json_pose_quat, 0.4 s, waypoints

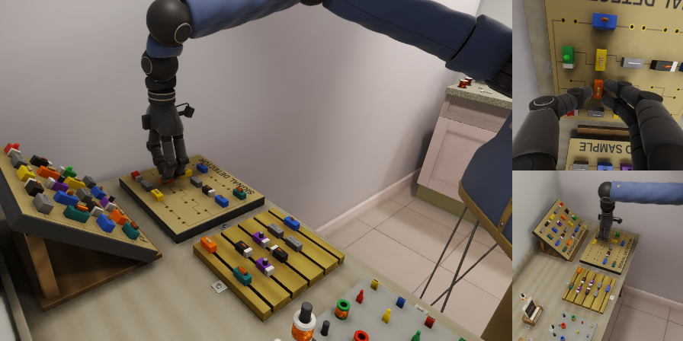R 928 -76 840, 1 0 -100, -74 68 -1, 15, tips 0 -20 175, 15 19 178, -15 18 178. Base. Camera 666 664 1261, 4 -88 -47, -99 -8 7
{"arm": {"position": [0.928, -0.076, 0.840], "rotation": [0.005, -0.403, 0.915, -0.002], "gripper": 0.015, "thumb": [0.000, -0.020, 0.175], "index": [0.015, 0.019, 0.178], "middle": [-0.015, 0.018, 0.178]}, "base": [0.000, 0.000, 0.000]}

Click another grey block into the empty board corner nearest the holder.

{"arm": {"position": [0.906, -0.063, 0.864], "rotation": [0.006, -0.400, 0.916, -0.002], "gripper": 0.020, "thumb": [0.000, -0.021, 0.177], "index": [0.015, 0.021, 0.178], "middle": [-0.015, 0.021, 0.178]}}
